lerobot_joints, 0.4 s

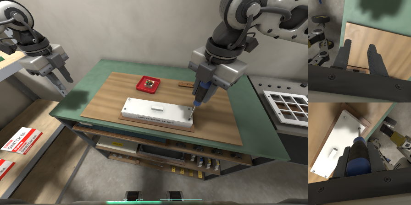R joints 98 45 -82 122 -79 98 -49, 350 -142 204, 1 0 -100, -79 -61 0, 29. L joints 113 63 -112 98 -80 87 112, 444 335 169, 0 0 -100, 98 -20 0, 32. Torso joints 461. Base. Head 0 50. Camera 116 0 449, 64 0 -77, 0 -100 0
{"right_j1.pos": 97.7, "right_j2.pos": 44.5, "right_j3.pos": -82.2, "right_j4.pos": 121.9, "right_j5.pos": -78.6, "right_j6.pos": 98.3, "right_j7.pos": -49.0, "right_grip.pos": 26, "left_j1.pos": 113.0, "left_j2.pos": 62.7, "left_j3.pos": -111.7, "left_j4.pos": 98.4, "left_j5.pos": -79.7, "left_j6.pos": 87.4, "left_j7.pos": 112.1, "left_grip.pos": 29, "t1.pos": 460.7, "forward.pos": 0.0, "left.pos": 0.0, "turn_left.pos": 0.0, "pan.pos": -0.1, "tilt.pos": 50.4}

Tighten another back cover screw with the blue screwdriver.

{"right_j1.pos": 100.2, "right_j2.pos": 44.7, "right_j3.pos": -85.7, "right_j4.pos": 121.7, "right_j5.pos": -77.8, "right_j6.pos": 96.0, "right_j7.pos": 2.7, "right_grip.pos": 0, "left_j1.pos": 112.9, "left_j2.pos": 62.6, "left_j3.pos": -111.7, "left_j4.pos": 98.2, "left_j5.pos": -79.7, "left_j6.pos": 87.4, "left_j7.pos": 112.0, "left_grip.pos": 29, "t1.pos": 460.5, "forward.pos": 0.0, "left.pos": 0.0, "turn_left.pos": 0.0, "pan.pos": 0.0, "tilt.pos": 50.3}
